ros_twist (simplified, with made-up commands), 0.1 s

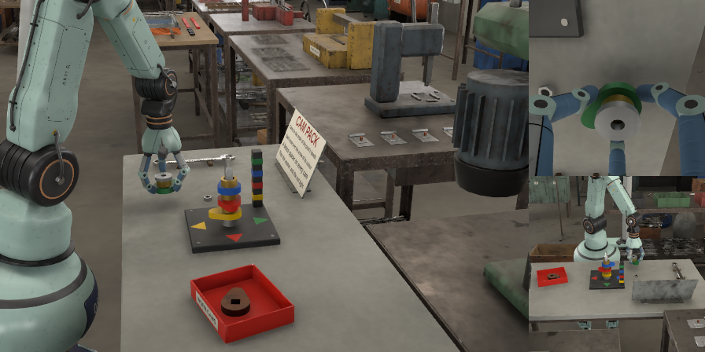R 205 235 56, 1 1 -100, -87 49 0, 47, tips 0 -31 146, 28 16 146, -27 16 147. Base. Camera 186 -1155 640, 17 91 -38, 98 -19 0

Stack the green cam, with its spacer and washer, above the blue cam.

twist: {linear: {x: 0.035, y: -0.041, z: 0.060}, angular: {x: 0.00, y: 0.00, z: -0.17}}
gripper: {position: 0.032}
thumb: {thumb_x: 0.000, thumb_y: 0.000, thumb_z: 0.000}
index: {index_x: 0.000, index_y: 0.000, index_z: 0.000}
middle: {middle_x: 0.000, middle_y: 0.000, middle_z: 0.000}
cmd_vel: {linear: {x: 0.000, y: 0.000}, angular: {z: 0.00}}
